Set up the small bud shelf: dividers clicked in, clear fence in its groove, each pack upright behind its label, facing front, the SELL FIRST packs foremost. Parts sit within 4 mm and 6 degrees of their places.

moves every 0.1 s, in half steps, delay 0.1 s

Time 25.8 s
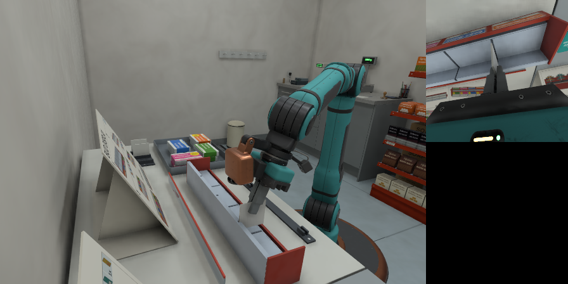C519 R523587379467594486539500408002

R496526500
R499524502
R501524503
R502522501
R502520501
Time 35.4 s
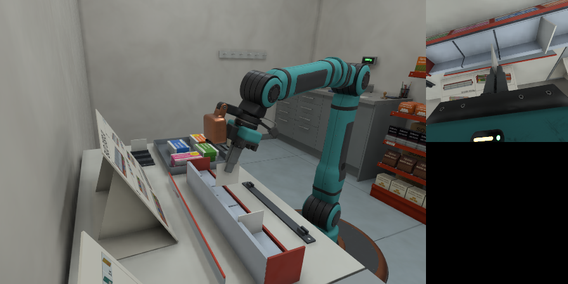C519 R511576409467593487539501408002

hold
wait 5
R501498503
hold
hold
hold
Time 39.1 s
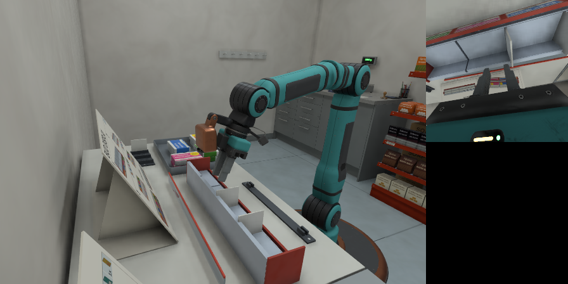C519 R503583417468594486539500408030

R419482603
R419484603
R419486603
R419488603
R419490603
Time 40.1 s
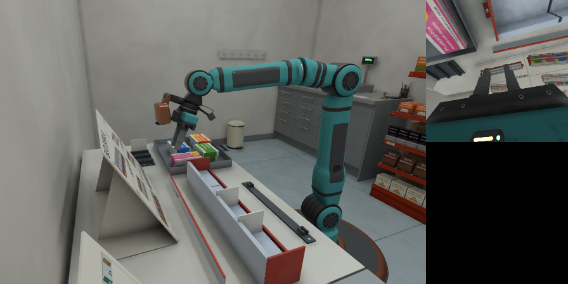C519 R466578463468594485539499408030

R419502603
R420502601
R420504601
R422506602
R422510602
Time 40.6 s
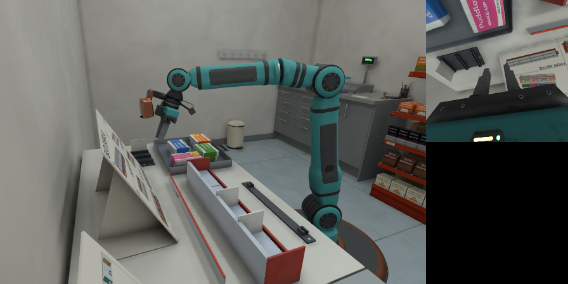C519 R448579486468594486539499408030

R422510602
R420514601
R420514601
R421518600
R425520597
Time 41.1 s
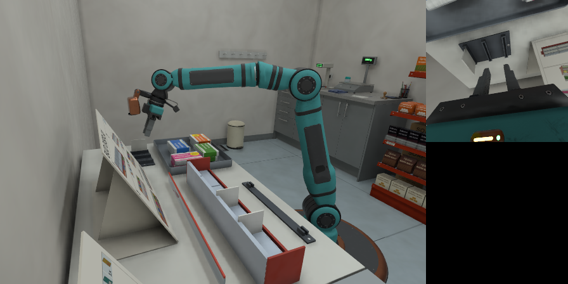C519 R430583510468594486539499408030

R430522589
R451528566
R472532539
R491524515
hold
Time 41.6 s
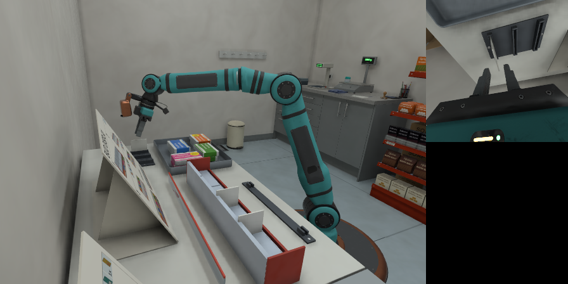C519 R417590525468594486539500408030

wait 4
R503496499
R504494498
hold
hold
hold
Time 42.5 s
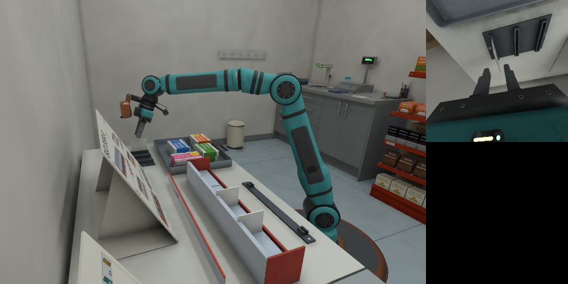C519 R417590525468594486539500408030

hold
R503518499
R504540500
R503554499
R503548499
R503530499
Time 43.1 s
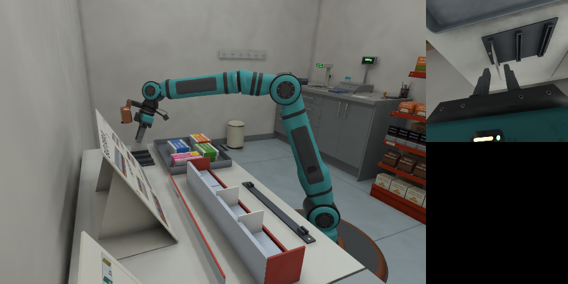C519 R417597525468594486539500408030

hold
hold
R502496501500500500470
R502496501
hold
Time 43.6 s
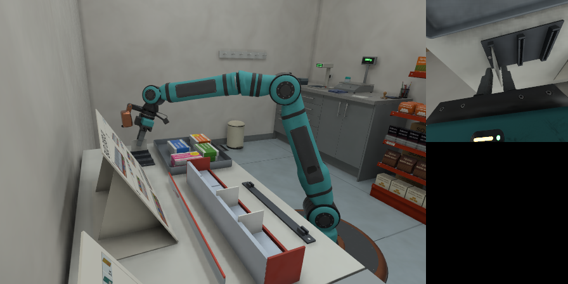C519 R417600525468594486539500408009

hold
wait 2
R503476499
R507454497
R519430484
R538424464
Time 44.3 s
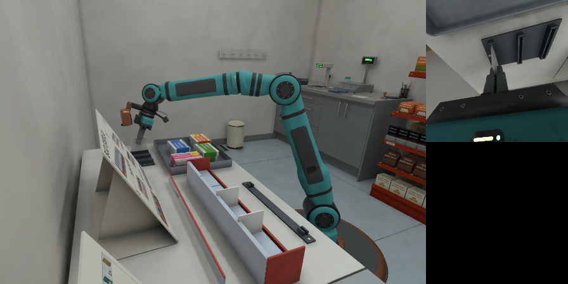C519 R417597525468594486539500408002

R559434440
R576452420
R586466412
R588470408
R588474408
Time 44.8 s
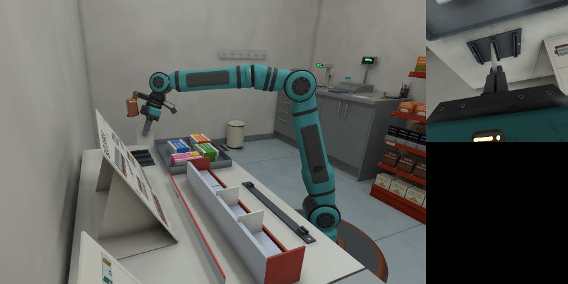C519 R430585512467594486539500408002

R588476408
R589476406
R591476407
R591478407
R591480407
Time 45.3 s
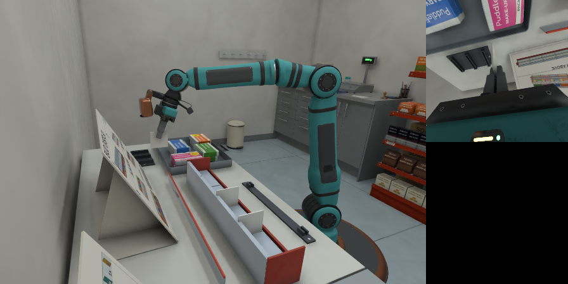C519 R449580491467594486539500408002

R589482406
R589482406
R589484406
R589484406
R591488407
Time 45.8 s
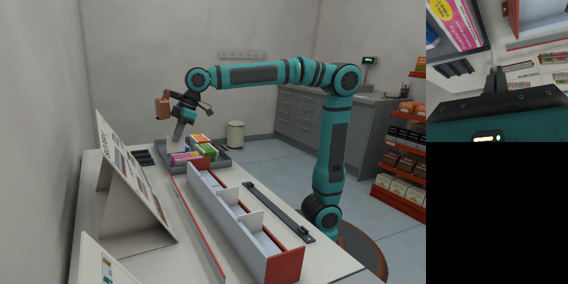C519 R468577470467594487539500408002

R591488407
R591490407
R589492406
R587496410
R580500417
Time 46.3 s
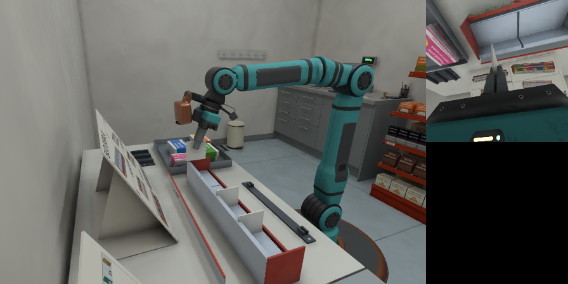C519 R488575449467594487539501408002

R558514442
R532526466
R513524487
hold
hold
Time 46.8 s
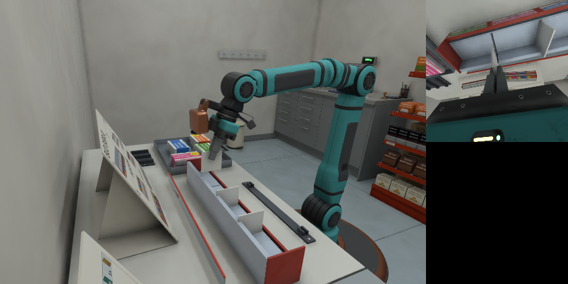C519 R499578436468594486539500408002

hold
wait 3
R501498503
hold
hold
hold
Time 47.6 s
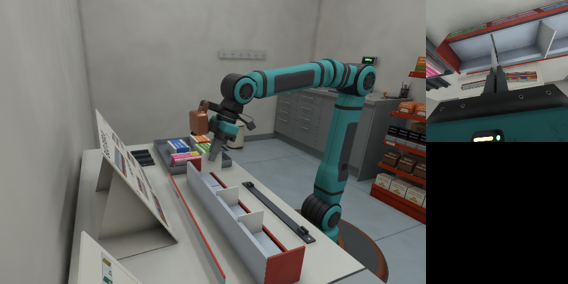C519 R499579436468594486539500408002

R502512501
R503526499
R503538499
R503540499
R500538500
R498534499
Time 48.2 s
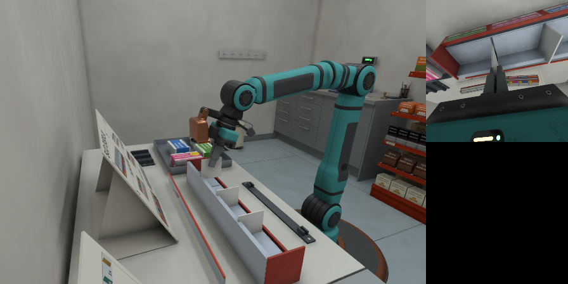C519 R499585436468594486539500408002

R496528500
R498524499
R500524500
R502524501
R502524501
